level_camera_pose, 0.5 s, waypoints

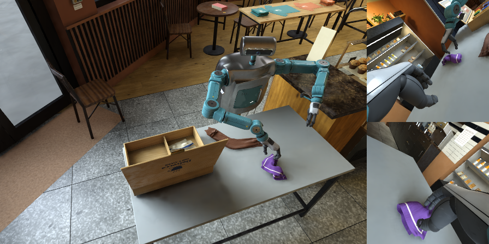R 512 1083 800, 10 99 -6, 80 -12 -59, 38, tips 15 20 125, 21 74 125, 4 73 125. L 789 1010 994, -12 94 -32, 32 34 88, 30, tips 15 -25 124, 21 -69 126, 4 -69 125. Base. Camera 1162, -1 70 71, 100 2 0
R628771450510599494580488441038t500500500i500500500m500500500 L697753498488594468532534588030t500500500i500500500m500500500 B500500500

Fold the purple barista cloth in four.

R620780445502600496546495411039i501500500 L697752498488594468532534588030
